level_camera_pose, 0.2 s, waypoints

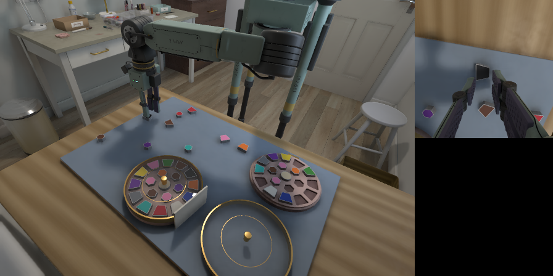R -168 422 618, 1 100 0, 46 0 89, 28. Base. Camera 1257, 4 66 75, 100 -7 0
R458606404501600500546500589028 B500500500

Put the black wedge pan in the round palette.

R455606405500600500548500588028
